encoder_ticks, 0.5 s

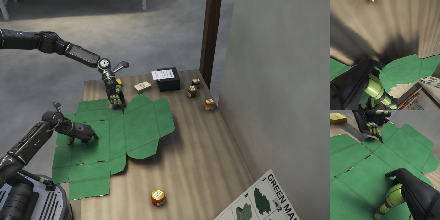R joints 44 17 -70 94 28 -66 53, 452 47 19, -14 14 -98, 93 35 -9, 73, tips 13 -15 121, 21 106 124, 5 40 64, -9 37 59, -21 38 54. L joints 53 46 -72 59 136 -46 81, 606 226 91, 36 -93 6, -19 -1 98, 73, tips 15 16 122, 21 -102 125, 6 -40 64, -9 -38 58, -21 -37 55. Torso joints 446. Base. Camera 824 -827 989, -1 75 -67, 100 2 1
2544,2244,1254,3120,2369,1292,2651,73,13,-15,121,21,106,124,5,40,64,-9,37,59,-21,38,54,2654,2574,1231,2717,3600,1529,2964,73,15,16,122,21,-102,125,6,-40,64,-9,-38,58,-21,-37,55,446,0,0,2048

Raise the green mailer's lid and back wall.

2542,2240,1250,3107,2374,1291,2648,73,13,-15,121,23,109,122,5,40,64,-10,37,59,-20,37,55,2652,2579,1234,2728,3599,1534,2959,75,15,16,121,20,-109,123,6,-40,64,-9,-38,59,-20,-37,54,446,0,0,2048
